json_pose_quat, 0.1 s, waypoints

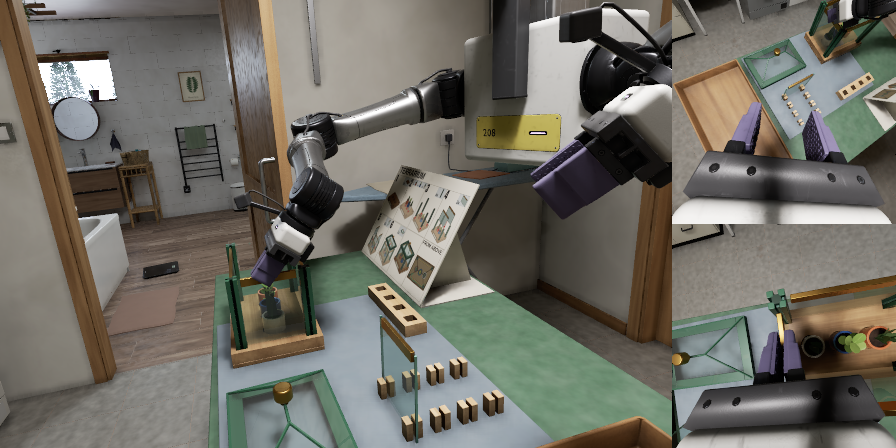R 642 -66 177, 62 -15 -77, -23 -97 0, 5. L 475 374 362, 50 -59 -64, -77 -64 -1, 53. Camera 827 622 450, -43 -87 -26, -88 46 -9
{"right": {"position": [0.642, -0.066, 0.177], "rotation": [0.041, 0.934, -0.108, 0.337], "gripper": 0.005}, "left": {"position": [0.475, 0.374, 0.362], "rotation": [0.177, 0.820, -0.385, 0.385], "gripper": 0.053}}

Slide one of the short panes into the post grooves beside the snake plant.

{"right": {"rotation": [0.039, 0.933, -0.109, 0.340], "gripper": 0.028}, "left": {"position": [0.475, 0.372, 0.362], "rotation": [0.174, 0.823, -0.379, 0.386]}}
